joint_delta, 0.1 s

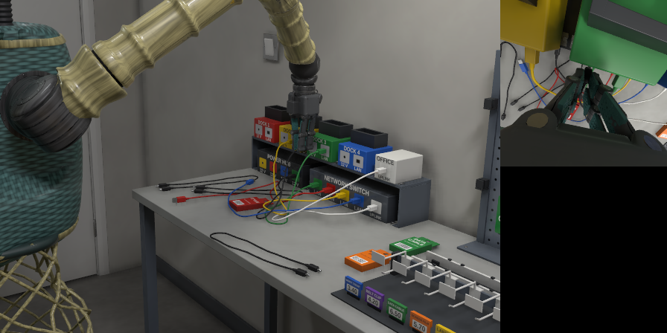R joints 129 16 31 90 -42 -55 38, 825 -121 958, 0 0 -100, -1 -100 0, 11. Torso joints 600. Base. Camera -366 -1544 1413, 56 79 -27, 82 -58 0

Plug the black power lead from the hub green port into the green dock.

R496498501492501497496489 B500500500
